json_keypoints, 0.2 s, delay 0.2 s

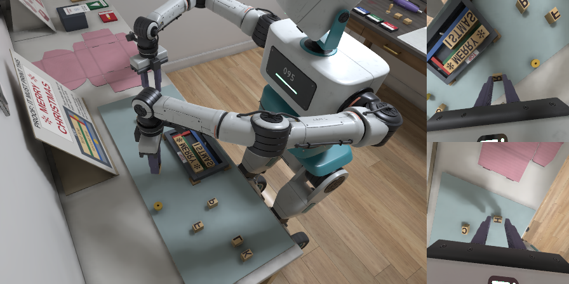R 431 -385 864, 0 0 -100, -96 -29 0, 40. L 547 -47 864, 0 0 -100, 51 86 0, 27. Base. Camera 692 503 1626, -35 -56 -75, -88 47 7
{"right": {"points": [431.6, -385.1, 983.6, 460.1, -376.9, 863.5, 402.4, -394.1, 863.7]}, "left": {"points": [546.2, -46.9, 983.7, 558.8, -26.4, 863.8, 534.7, -67.0, 863.6]}, "base": [0.0, 0.0, 0.000]}

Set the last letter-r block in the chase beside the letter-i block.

{"right": {"points": [431.3, -385.0, 983.7, 459.8, -376.8, 863.6, 402.1, -394.0, 863.8]}, "left": {"points": [468.3, -78.5, 997.4, 486.4, -67.7, 877.3, 449.6, -90.4, 877.5]}}
